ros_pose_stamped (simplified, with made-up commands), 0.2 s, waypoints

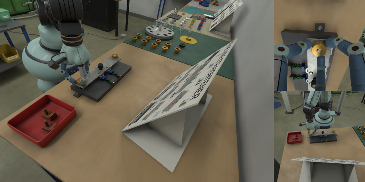R 303 -201 63, 0 -1 -100, -90 43 0, 33, tips 0 -25 146, 23 9 146, -19 15 147. Base. Camera 650 -495 423, -26 68 -68, 88 45 12
pose: {position: {x: 0.3026, y: -0.2009, z: 0.0631}, orientation: {x: 0.533, y: -0.846, z: 0.001, w: 0.003}}
gripper: {position: 0.0334}
thumb: {thumb_x: 0.0000, thumb_y: -0.0249, thumb_z: 0.1465}
index: {index_x: 0.0234, index_y: 0.0087, index_z: 0.1464}
middle: {middle_x: -0.0187, middle_y: 0.0155, middle_z: 0.1467}
base: {forward: 0.0000, left: 0.0000, turn_left: 0.000}

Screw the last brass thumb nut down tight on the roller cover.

pose: {position: {x: 0.3025, y: -0.2006, z: 0.0630}, orientation: {x: 0.533, y: -0.846, z: 0.001, w: 0.003}}
gripper: {position: 0.0617}
thumb: {thumb_x: 0.0000, thumb_y: -0.0389, thumb_z: 0.1465}
index: {index_x: 0.0333, index_y: 0.0187, index_z: 0.1464}
middle: {middle_x: -0.0327, middle_y: 0.0195, middle_z: 0.1467}
base: {forward: -0.0001, left: 0.0000, turn_left: 0.000}
